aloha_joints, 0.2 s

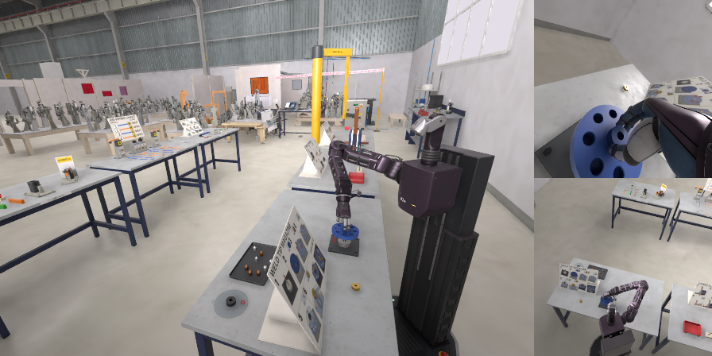R joints 114 50 -128 131 -104 29 -160, 391 -68 106, 0 0 -100, 41 91 0, 24, tips 13 21 104, 20 59 106, 5 58 105, -8 35 47, -18 35 43. Torso joints 662. Base. Camera 973 833 743, -22 -91 -35, -97 25 -4
[1.987, 0.866, -2.243, 2.279, -1.818, 0.512, -2.795, 0.30, 0.013, 0.021, 0.104, 0.020, 0.059, 0.106, 0.005, 0.058, 0.105, -0.008, 0.035, 0.047, -0.018, 0.035, 0.043, 0.662, 0.000, 0.000, 0.000]

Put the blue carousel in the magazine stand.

[1.954, 0.865, -2.241, 2.275, -1.868, 0.507, -2.770, 0.12, 0.015, 0.041, 0.098, 0.018, 0.047, 0.103, 0.005, 0.049, 0.101, -0.008, 0.036, 0.047, -0.018, 0.035, 0.043, 0.662, 0.000, 0.000, 0.000]
